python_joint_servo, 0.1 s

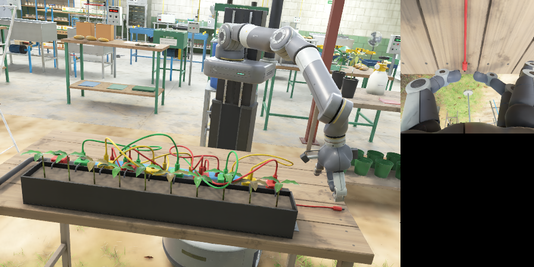R joints -53 82 -28 40 25 75 168, 569 570 58, -12 19 -97, -95 -31 6, 24, tips 0 -25 158, 30 122 159, 0 23 160, -30 125 157. Torso joints 875. Base. Camera 1640 534 572, -87 -36 -34, -41 91 9
arm.servo_j([-0.924, 1.438, -0.487, 0.693, 0.443, 1.302, 2.927])
arm.gripper.move(0.024)
arm.move_thumb(0.000, -0.025, 0.158)
arm.move_index(0.030, 0.122, 0.159)
arm.move_middle(0.000, 0.023, 0.160)
arm.move_ring(-0.030, 0.125, 0.157)
torso.move(0.875)
base.move(0.000, 0.000, 0.000)

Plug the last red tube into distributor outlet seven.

arm.servo_j([-0.924, 1.446, -0.481, 0.701, 0.456, 1.273, 2.926])
arm.gripper.move(0.025)
arm.move_index(0.030, 0.126, 0.156)
base.move(0.000, 0.000, 0.001)
